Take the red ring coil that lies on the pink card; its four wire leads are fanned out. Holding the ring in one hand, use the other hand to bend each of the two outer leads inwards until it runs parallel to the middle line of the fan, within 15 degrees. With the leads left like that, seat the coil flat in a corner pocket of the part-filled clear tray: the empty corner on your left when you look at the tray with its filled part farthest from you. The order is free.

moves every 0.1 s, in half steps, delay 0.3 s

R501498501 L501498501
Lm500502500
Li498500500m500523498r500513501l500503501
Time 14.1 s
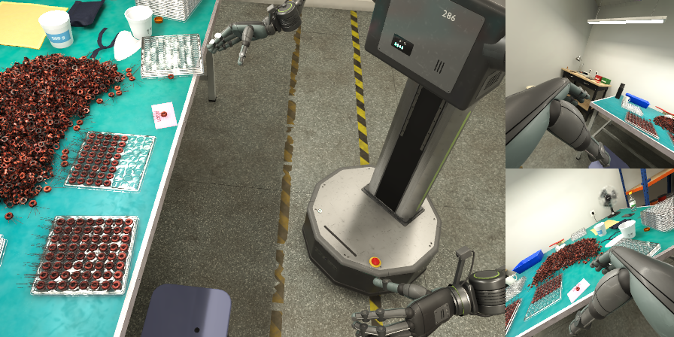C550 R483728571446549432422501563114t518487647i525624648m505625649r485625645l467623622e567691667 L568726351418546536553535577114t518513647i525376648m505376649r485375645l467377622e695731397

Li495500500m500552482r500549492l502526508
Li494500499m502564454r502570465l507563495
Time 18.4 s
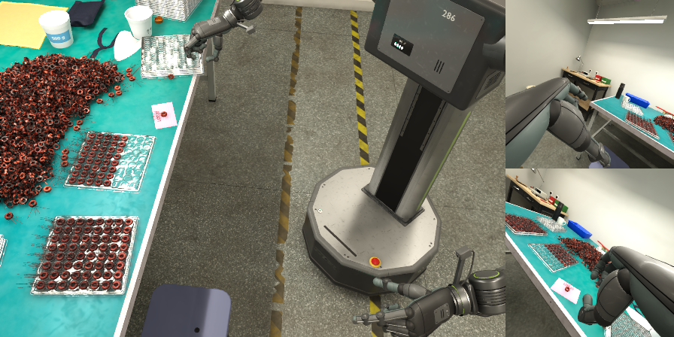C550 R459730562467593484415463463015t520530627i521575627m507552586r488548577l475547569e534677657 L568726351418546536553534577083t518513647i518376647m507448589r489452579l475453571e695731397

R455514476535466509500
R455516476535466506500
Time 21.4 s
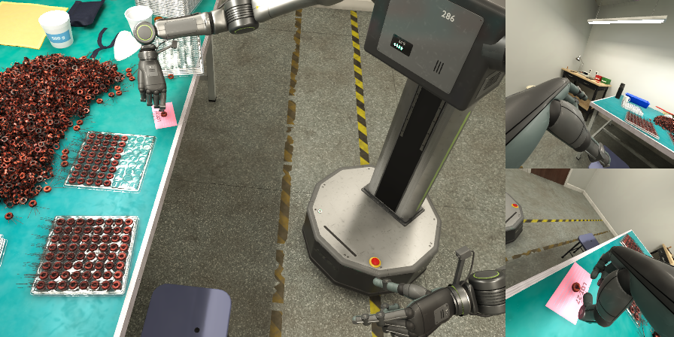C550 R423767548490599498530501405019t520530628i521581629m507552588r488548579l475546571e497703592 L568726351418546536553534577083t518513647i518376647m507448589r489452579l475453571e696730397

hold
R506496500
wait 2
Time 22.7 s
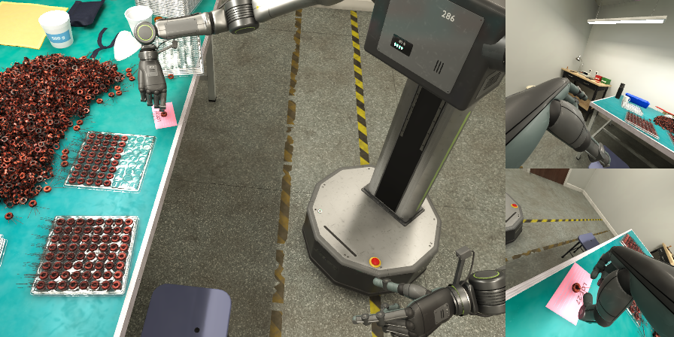C550 R424767548490600498530501404019t520530628i521581629m507552588r488548579l475546571e497704592 L568726351418546536553534577083t518513647i518376647m507448589r489452579l475453571e696730397

hold
hold
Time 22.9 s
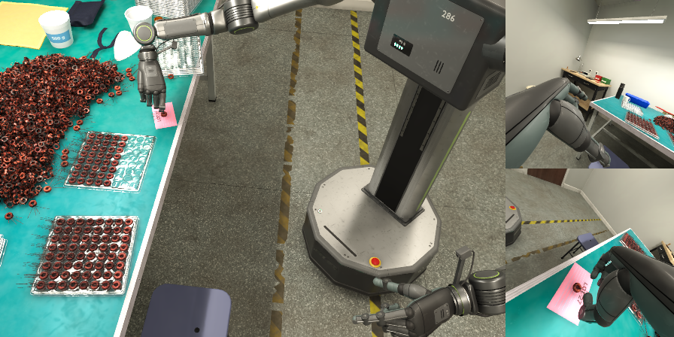C550 R424768548493600498528500404019t520530628i521581629m507552588r488548579l475546571e496703590 L568726351418546536553534577083t518513647i518376647m507448589r489452579l475453571e696730397

hold
hold
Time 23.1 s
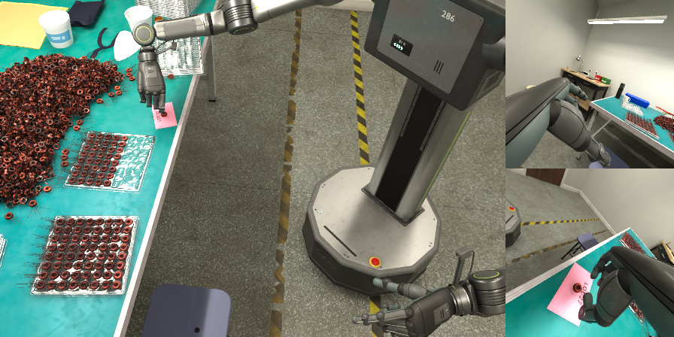C550 R424768548493600498527500404019t520530628i521581629m507552588r488548579l475546571e496703590 L568726351418546536553534577083t518513647i518376647m507448589r489452579l475453571e696730397

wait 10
R510514496
R517530495500502500500
R519542494
R513544496
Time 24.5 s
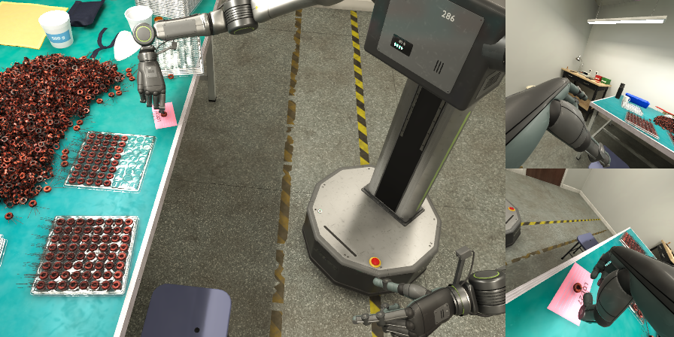C550 R424768548493600498527500404019t520530628i521581629m507552588r488548579l475546571e496703590 L568726351418546536553534577083t518513647i518376647m507448589r489452579l475453571e696730397

R507536499
R506528500
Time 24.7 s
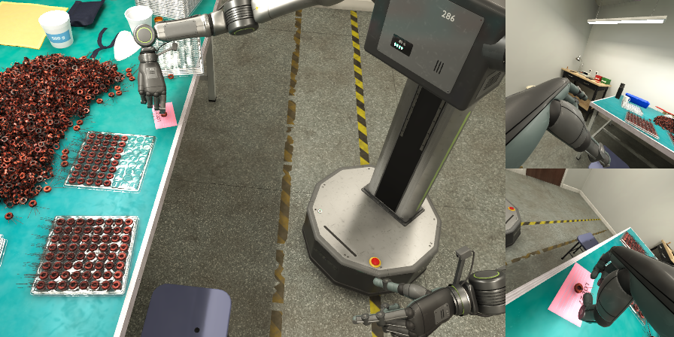C550 R425770548493600498527500404019t520530628i521581629m507552588r488548579l475546571e497704590 L568726351418546536553534577083t518513647i518376647m507448589r489452579l475453571e696730397

R504516499
hold
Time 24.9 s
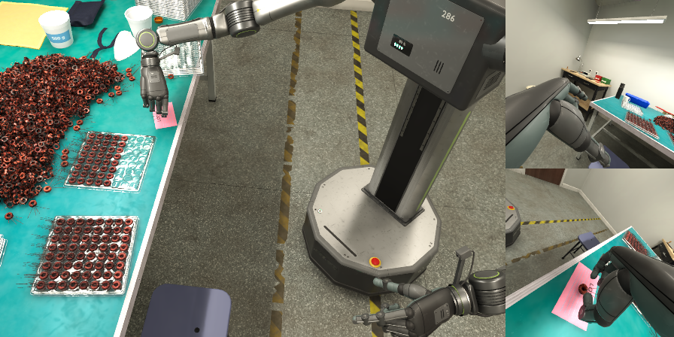C550 R426773547493600498526500404019t520530628i521581629m507552588r488548579l475546571e498706589 L568726351418546536553534577083t518513647i518376647m507448589r489452579l475453571e696730397

hold
Rt501502500i500498500
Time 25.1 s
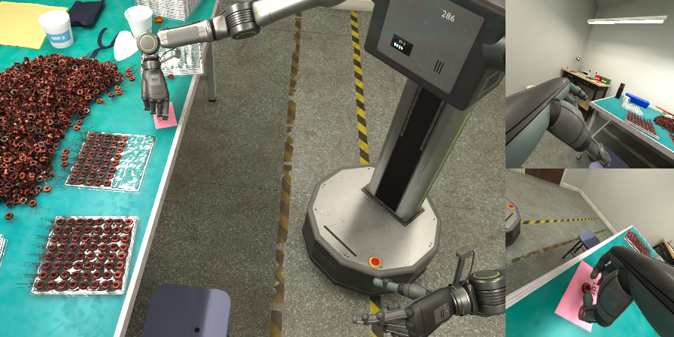C550 R426777547494600498526500404019t520530628i521581629m507552588r488548579l475546571e498707588 L568726351418546536553534577083t518513647i518376647m507448589r489452579l475453571e696730397

Rt501505500i500495500
hold
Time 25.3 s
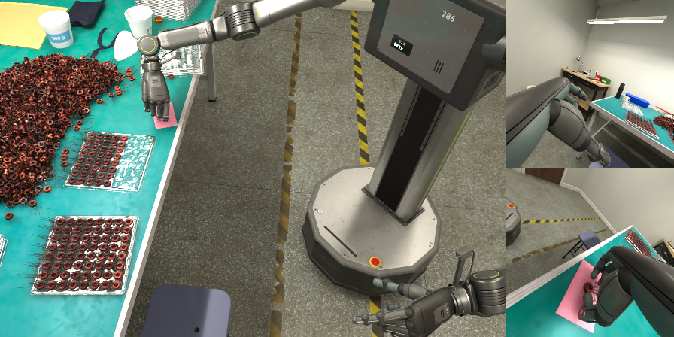C550 R426778547494600498526500404019t520530628i521581629m507552588r488548579l475546571e498707588 L568726351418546536553534577083t518513647i518376647m507448589r489452579l475453571e696730397

Ri500495500
Rt500502500i501495500
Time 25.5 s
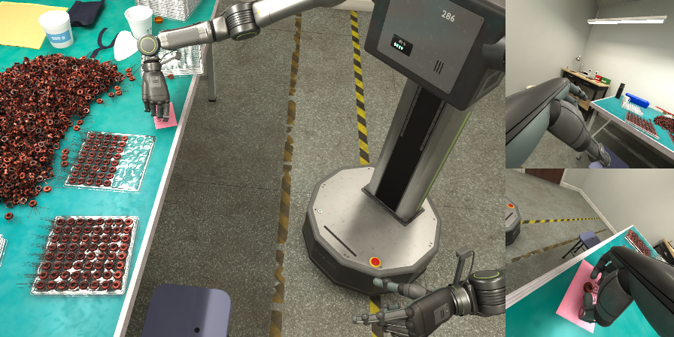C550 R426778547493600498526500404017t520531628i521580629m507552588r488548579l475546571e498707588 L568726351418546536553534577083t518513647i518376647m507448589r489452579l475453571e696730397

Ri501495500
Rt500502500i501495500
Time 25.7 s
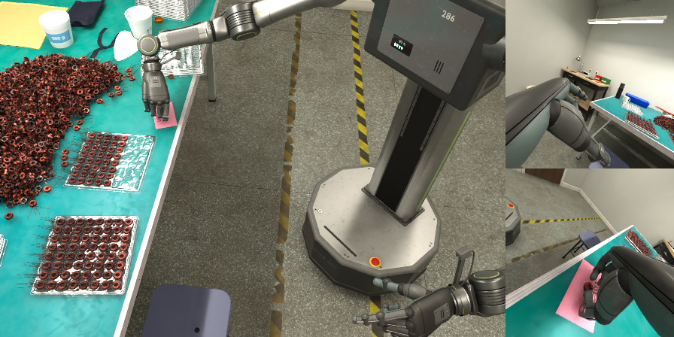C550 R426778547493600498526500404012t521534628i521577630m507552588r488548579l475546571e498707588 L568726351418546536553534577083t518513647i518376647m507448589r489452579l475453571e696730397

Rt500503500i500495500
Rt500503500i500495500
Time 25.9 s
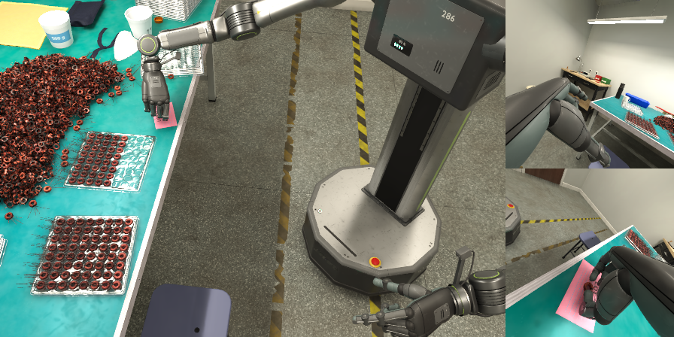C550 R426778547493600498526500404010t521535628i521574630m507552588r488548579l475546571e498707588 L568726351418546536553534577083t518513647i518376647m507448589r489452579l475453571e696730397

Rt500499499i500499499
Rt500502498i500497498m500500498r500500498l500500498
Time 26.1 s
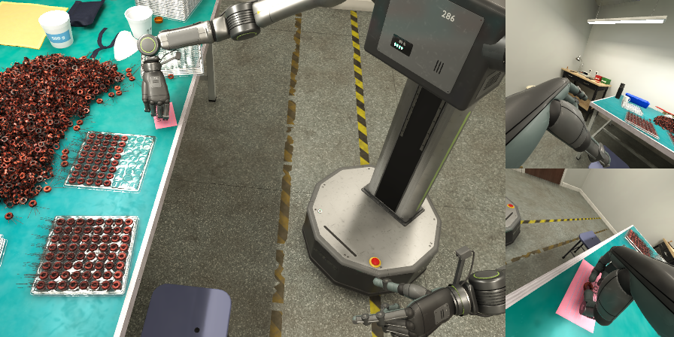C550 R426778547493600498526500404008t521536628i522572630m507552588r488548579l475546571e498707588 L568726351418546536553534577083t518513647i518376647m507448589r489452579l475453571e696730397

Rt501503498m500500496r500500496l501500497
Rt501504498i501496498
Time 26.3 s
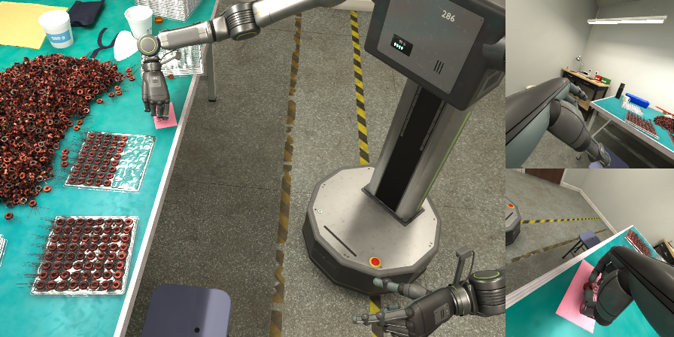C550 R426777547493600498526500404007t521536629i521571631m507552588r488548579l475546571e498707588 L568726351418546536553534577083t518513647i518376647m507448589r489452579l475453571e696730397

Rt500504498m500500496r500500496l501501497
Ri501495498m500500496r500500497l501501497
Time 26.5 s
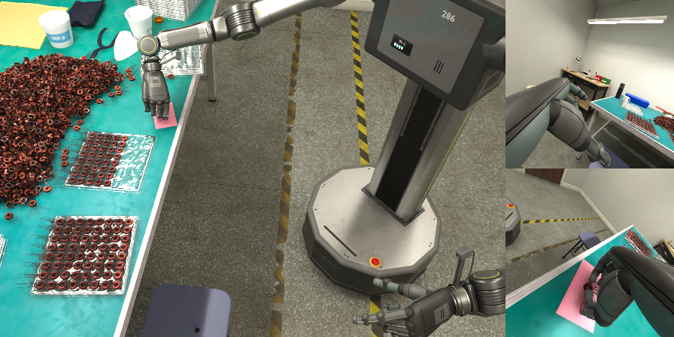C550 R426778547493600498526500404008t521536628i521571630m507552586r488548577l475547569e498707588 L568726351418546536553534577083t518513647i518376647m507448589r489452579l475453571e696730397

Rm500500496r500500497
Rm500500496r500501497l500500497
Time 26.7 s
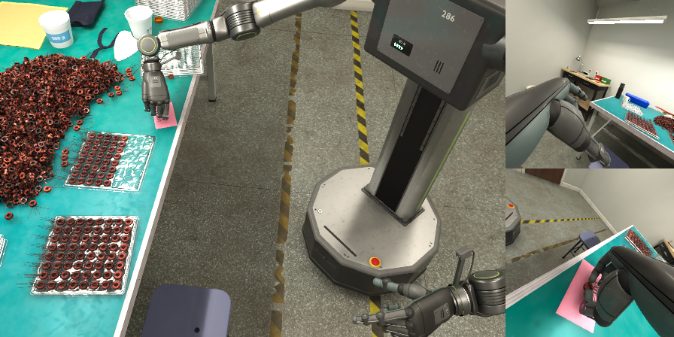C550 R426778547493600498526500404007t521536628i521571630m507552584r488548575l475547568e498707588 L568726351418546536553534577083t518513647i518376647m507448589r489452579l475453571e696730397

hold
Rm500501497r500501497l500501498
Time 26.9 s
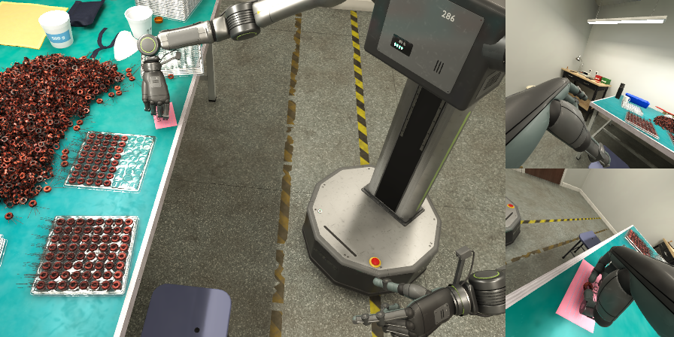C550 R426778547493600498526500404007t521536628i522571630m507552581r488548573l475548566e498707588 L568726351418546536553534577083t518513647i518376647m507448589r489452579l475453571e696730397

hold
hold
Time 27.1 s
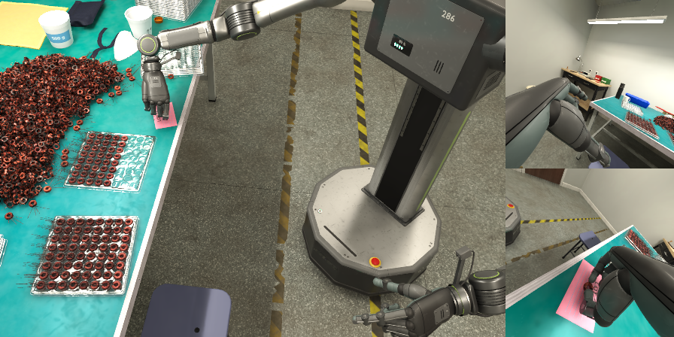C550 R426778547493600498526500404007t521536628i522571630m507552578r488548571l475548564e498707588 L568726351418546536553534577083t518513647i518376647m507448589r489452579l475453571e696730397

Rr499502499l500501499
hold
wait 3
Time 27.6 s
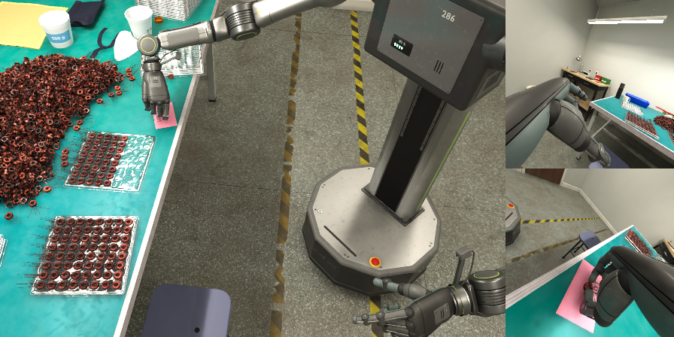C550 R426778547493600498526500404008t521536628i522571630m507553577r488550569l474549562e498707588 L568726351418546536553534577083t518513647i518376647m507448589r489452579l475453571e696730397

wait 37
Rt499503499i501494497r500500499
hold
hold
hold
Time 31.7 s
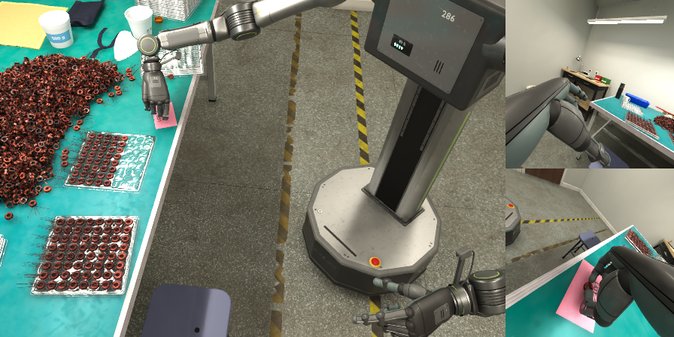C550 R426778547493600498526500404008t521536628i521571630m507553577r488550569l474549562e498707588 L568726351418546536553534577083t518513647i518376647m507448589r489452579l475453571e696730397

hold
hold
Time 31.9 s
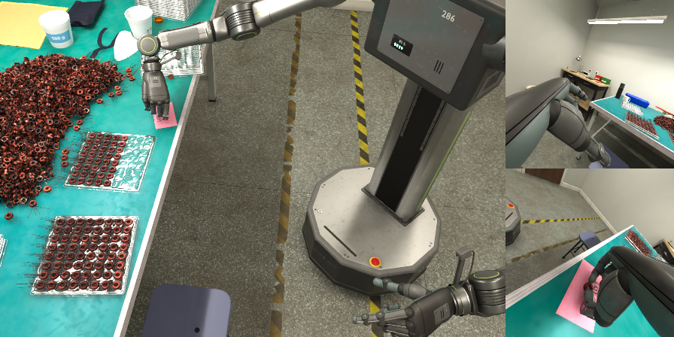C550 R426777547493600498526500404008t520536629i522570630m507553577r488550568l474549562e498707588 L568726351418546536553534577083t518513647i518376647m507448589r489452579l475453571e696730397

hold
hold
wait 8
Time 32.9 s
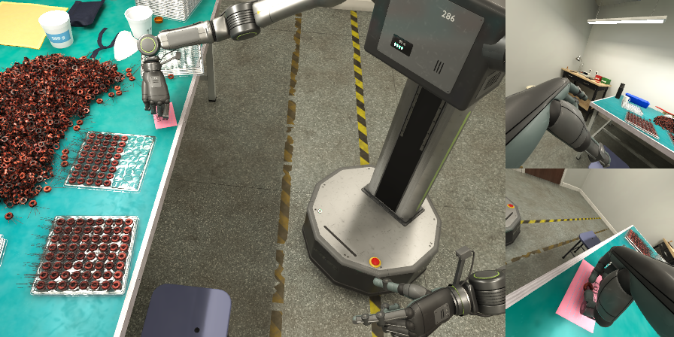C550 R426777547493600498526500404008t520536629i522570630m507553577r488550568l474549562e498707588 L568726351418546536553534577083t518513647i518376647m507448589r489452579l475453571e696730397

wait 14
R503496500 L498498504i500502501
R503482500 L479500513504502502500t500497501i500510502
R503464495500502500500 L456502529508506503500t500493501i500513502
R505440482497506494500 L433506542514508504500t500490501i500514501
R510422467495510486500 L419506551515510505500t500489500i500511500
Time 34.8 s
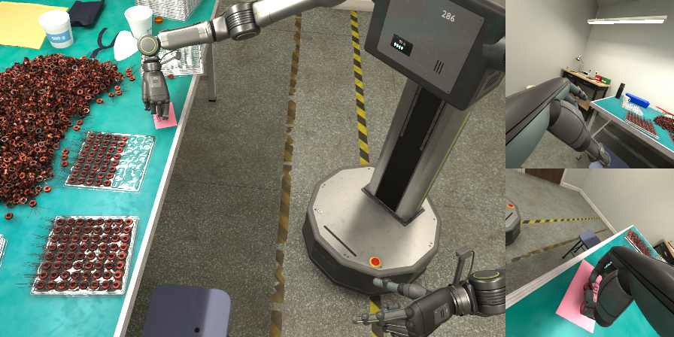C550 R426777547493600498526500404008t520536629i522570630m507553577r488550568l474549562e498707588 L567726352418545536553534577081t518512647i518379649m507448589r489452579l475453571e695731397

R516410446491516475500 L411506556518510505500t500490500i500511499
R521406427489520467500t501504498i501496498 L408506559518512505500t500490500i500510493
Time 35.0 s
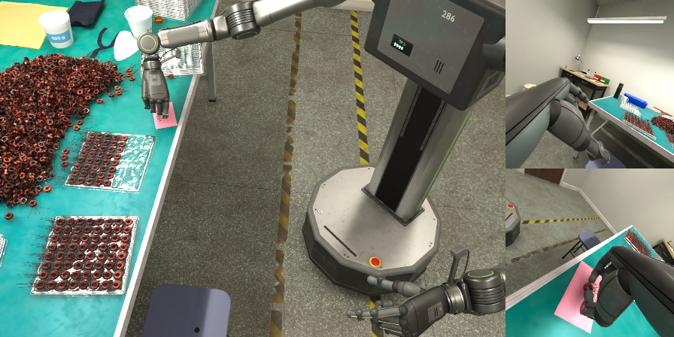C550 R426773546494600498525500403008t520536629i522570630m507553577r488550568l474549562e498707590 L563727355419543539554532577069t518506648i518389650m507448589r489452579l475453571e690733398

R525410414487522461500 L406506560518512505500t500490499i500510487
R526418404487524458500 L406506560518512505500t500490495i501509483
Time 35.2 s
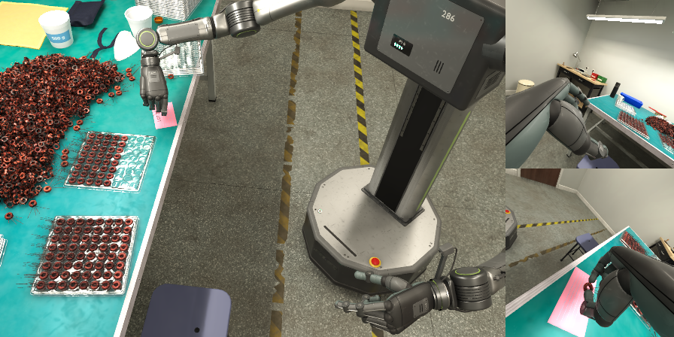C550 R427767543499600496522497402008t520536629i522570630m507553577r488550568l474549562e498705590 L556727359419540543556529577059t518499648i518397649m507448589r489452579l475453571e683736401

R530426398487526455500 L406506560519512507500t500489488i502509487
R533432393487526455500 L406506560519510507500t501489483i501504493
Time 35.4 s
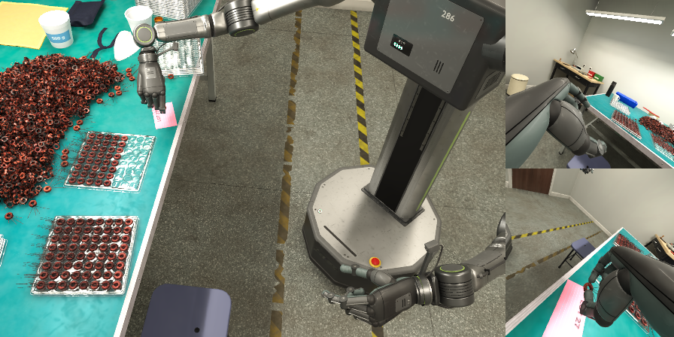C550 R429760536508599493515491402008t520536629i522570630m507553577r488550568l474549562e496704588 L548728364420537548558526577049t518493648i518405642m507448589r489452579l475453571e675739403

R534438391485526457500 L407506562519510507500t501491485i500503498
R536444390487526458500 L407506562518510505500t500496491
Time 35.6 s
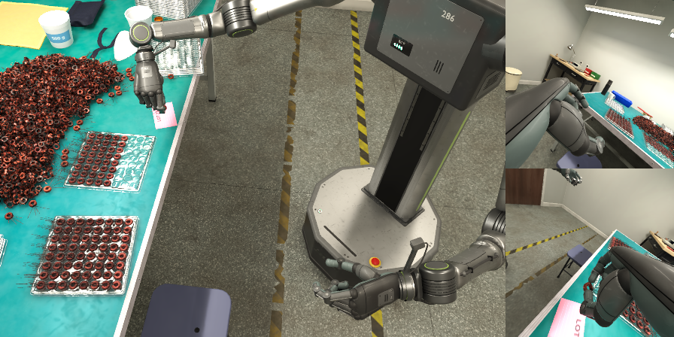C550 R431754528519597488507487401008t520536629i522570630m507553577r488550568l474549562e494702584 L540728369421533552560523576038t519485643i519411632m507448589r489452579l475453571e667741406

R537446389487526458500 L409506563518512505500t500496497
R539450387487526458500 L407506564518512505500t499500502i500502500m500500499r500500499
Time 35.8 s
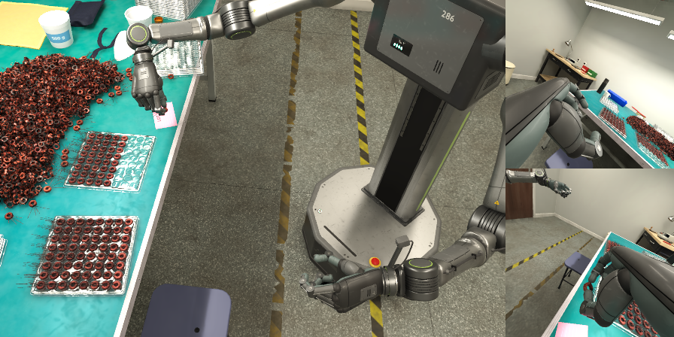C550 R434749519530594483498483402008t520536629i522570630m507553577r488550568l474549562e494702580 L533729374422528556562520576030t519478631i520413629m507448589r489452579l475453571e659742410

R539454387485526457500 L407504564518512505500t500496501i501506498m500500497r500500497l500500497
R539458385485526457500 L407504564518512505500t500499499i500501500m500500499r499500500l501500500
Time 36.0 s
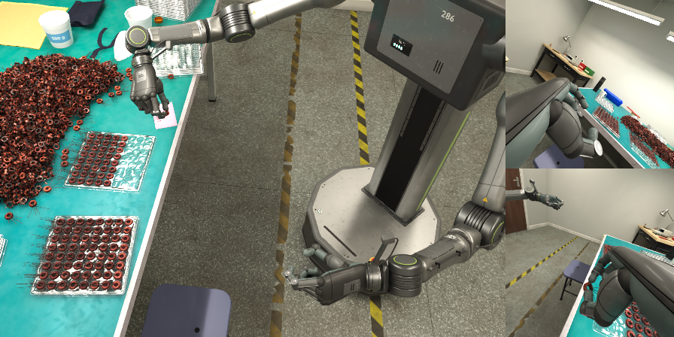C550 R437745510539589477489480403008t520536629i522570630m507553577r488550568l474549562e494703577 L525729379424524560564517575028t519477628i519414629m507448589r489452579l475453571e652743413

R540460386485526457500 L409504566518510505500i500501500
R542462385487526458500 L411504566520510504500t501500499i500497501m500500502l500500501
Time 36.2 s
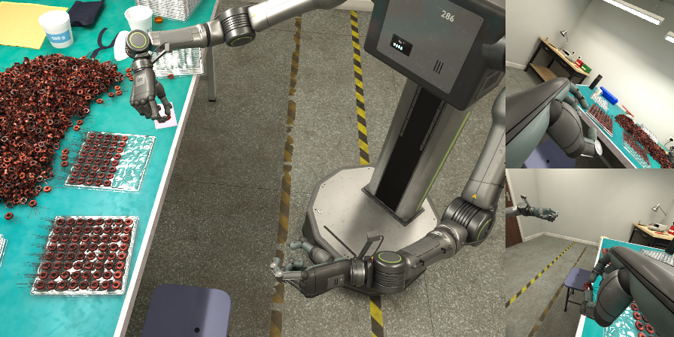C550 R439742503545585472482479404008t520536629i522570630m507553577r488550568l474549562e494704575 L520730383425521563566515574027t519476630i520415629m507448588r489452579l475453571e648743414

R542464385485526460500 L411504566520510504500m500500501
R545466385485528460500 L411502569518512505500i500498500
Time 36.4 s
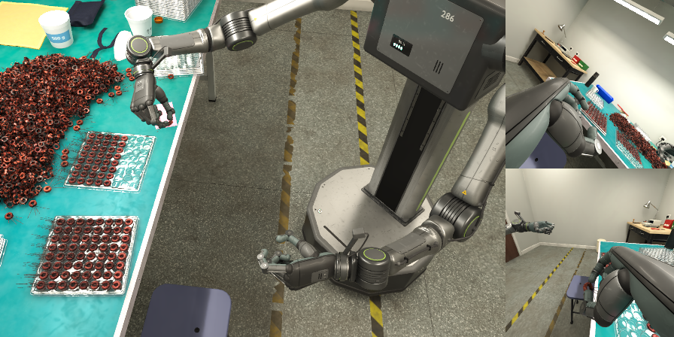C550 R442738494553578466472477407008t520536629i522570630m507553577r488550568l474549562e495705572 L512730389427516566568512572024t519474629i520417629m507448587r488452578l475453570e641743417

R546468384485528457500 L411504569518512505500
R546472384485528457500 L414502569518510505500
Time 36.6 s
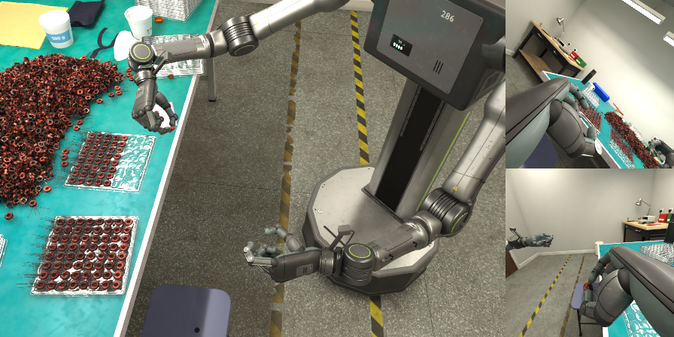C550 R446734482560568457461478410008t520536629i522570630m507553577r488550568l474549562e497709566 L503730395429511570571508570025t520474628i520415629m507448588r488452579l474453571e631741422

R547472382485526457500 L418502568518510505500
R549476384487526458500 L424502565517510504500
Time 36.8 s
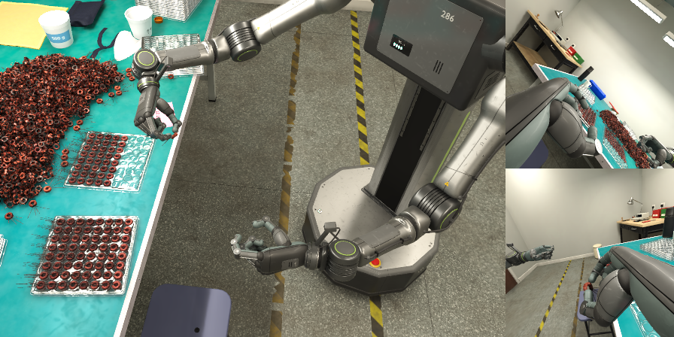C550 R449732475563562452454479413008t520536629i522570630m507553577r488550568l474549562e498710565 L498730400431507572572507569025t520474628i520414629m507448588r488452579l474453571e628740423

R552476384487526458500 L432500561514508504500
R553480385487526458500 L440498556511506503500
